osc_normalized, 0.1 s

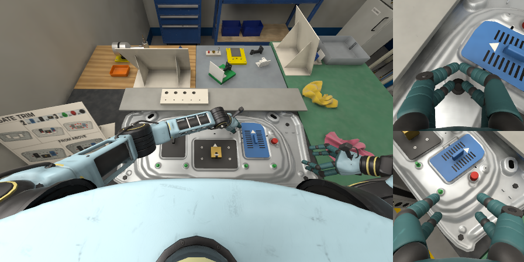R 248 -470 103, 37 44 -82, 76 -65 0, 60, tips 19 -38 131, 19 38 131, -19 38 131, -19 -38 131. L 458 -206 8, 30 -53 -79, -87 -50 0, 0, tips 18 8 130, 19 -6 130, -19 -14 131, -19 14 130. Base. Head 0 64. Camera 115 -3 633, 43 0 -90, 0 -100 0

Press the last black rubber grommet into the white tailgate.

[0.000, 0.000, 0.000, 0.000, 0.000, 0.000, -0.07, 0.000, 0.000, 0.000, 0.000, 0.000, 0.000, 0.000, 0.000, 0.000, 0.000, 0.000, 0.000, 0.001, 0.075, 0.081, 0.013, 0.002, -0.002, 0.06, 0.000, 0.040, 0.000, 0.000, -0.046, -0.001, 0.000, -0.043, 0.000, 0.000, 0.041, 0.000, 0.000, 0.000, 0.000, 0.000, 0.000]
